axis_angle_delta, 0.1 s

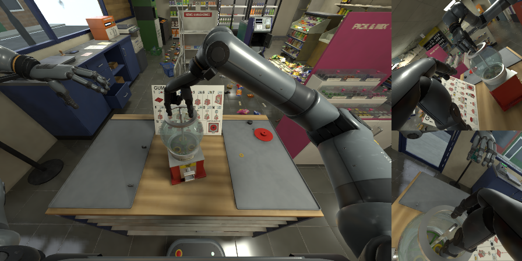R 484 58 353, -11 5 -99, 22 98 2, 40, tips 19 3 126, 26 75 128, 6 44 75, -13 40 67. L 520 361 383, 8 -40 -91, -19 90 -40, 96, tips 17 18 119, 30 -110 122, 6 -112 122, -18 -112 118. Base. Head 0 46. Camera 131 0 625, 70 0 -72, 0 -100 0

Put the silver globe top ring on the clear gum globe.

right position: 0.0 0.0 0.0; gripper: 9.6; thumb: -0.3 -4.4 -2.1; index: 0.6 5.8 -2.1; middle: 0.0 0.0 -0.1; ring: 0.0 0.0 0.0
left position: 0.0 0.0 0.0; thumb: 0.0 0.1 0.0; index: 0.0 -0.2 -0.1; middle: 0.0 0.0 0.0; ring: 0.0 0.0 0.0
base: 0.0 0.0 0.0
